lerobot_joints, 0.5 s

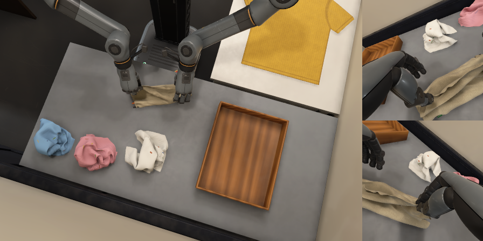R joints 55 32 -94 96 20 -49 91, 496 74 106, -12 14 -98, 95 31 -7, 0, tips 16 40 123, 24 49 124, 6 48 125, -13 48 121. L joints 31 71 -86 115 -4 -50 124, 460 225 90, 5 -20 -98, -93 -36 3, 50, tips 17 -14 124, 27 -80 125, 6 -80 124, -16 -80 121. Torso joints 820. Base. Camera 787 349 1165, -19 -6 -98, -30 95 0
{"right_j1.pos": 55.0, "right_j2.pos": 31.8, "right_j3.pos": -93.6, "right_j4.pos": 96.2, "right_j5.pos": 19.7, "right_j6.pos": -49.0, "right_j7.pos": 91.0, "right_grip.pos": 0, "right_thumb_x.pos": 16.0, "right_thumb_y.pos": 39.8, "right_thumb_z.pos": 123.2, "right_index_x.pos": 23.6, "right_index_y.pos": 48.7, "right_index_z.pos": 124.4, "right_middle_x.pos": 5.6, "right_middle_y.pos": 47.6, "right_middle_z.pos": 124.8, "right_ring_x.pos": -12.6, "right_ring_y.pos": 47.7, "right_ring_z.pos": 120.8, "left_j1.pos": 30.9, "left_j2.pos": 71.3, "left_j3.pos": -85.9, "left_j4.pos": 115.1, "left_j5.pos": -3.7, "left_j6.pos": -50.0, "left_j7.pos": 123.9, "left_grip.pos": 52, "left_thumb_x.pos": 16.9, "left_thumb_y.pos": -13.8, "left_thumb_z.pos": 123.6, "left_index_x.pos": 26.5, "left_index_y.pos": -79.7, "left_index_z.pos": 124.6, "left_middle_x.pos": 5.6, "left_middle_y.pos": -80.2, "left_middle_z.pos": 124.4, "left_ring_x.pos": -15.6, "left_ring_y.pos": -80.4, "left_ring_z.pos": 120.8, "t1.pos": 819.9, "forward.pos": 0.0, "left.pos": 0.0, "turn_left.pos": 0.0}

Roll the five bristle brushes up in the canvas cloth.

{"right_j1.pos": 55.0, "right_j2.pos": 31.8, "right_j3.pos": -93.6, "right_j4.pos": 96.2, "right_j5.pos": 19.7, "right_j6.pos": -49.0, "right_j7.pos": 91.1, "right_grip.pos": 0, "right_thumb_x.pos": 20.6, "right_thumb_y.pos": 65.2, "right_thumb_z.pos": 112.2, "right_index_x.pos": 22.7, "right_index_y.pos": 32.6, "right_index_z.pos": 117.6, "right_middle_x.pos": 5.6, "right_middle_y.pos": 39.9, "right_middle_z.pos": 120.5, "right_ring_x.pos": -13.2, "right_ring_y.pos": 48.5, "right_ring_z.pos": 120.8, "left_j1.pos": 30.4, "left_j2.pos": 69.7, "left_j3.pos": -86.4, "left_j4.pos": 114.0, "left_j5.pos": -5.2, "left_j6.pos": -50.9, "left_j7.pos": 123.5, "left_grip.pos": 40, "left_thumb_x.pos": 16.9, "left_thumb_y.pos": -19.8, "left_thumb_z.pos": 123.6, "left_index_x.pos": 26.5, "left_index_y.pos": -74.7, "left_index_z.pos": 124.6, "left_middle_x.pos": 5.6, "left_middle_y.pos": -75.2, "left_middle_z.pos": 124.4, "left_ring_x.pos": -15.6, "left_ring_y.pos": -75.4, "left_ring_z.pos": 120.8, "t1.pos": 819.9, "forward.pos": -0.1, "left.pos": 0.0, "turn_left.pos": 0.0}
